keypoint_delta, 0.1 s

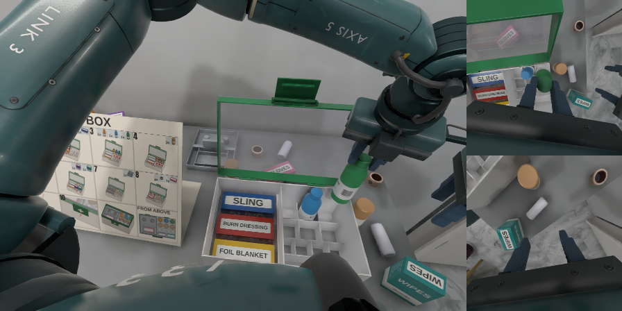R 396 382 221, 0 100 0, 51 0 86, 53. L 236 304 271, 10 97 22, 89 1 -45, 25. Base. Head 21 47. Camera 554, 0 73 68, 100 0 0

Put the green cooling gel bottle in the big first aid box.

R500500500 L500539499496500502504500498 B500500500
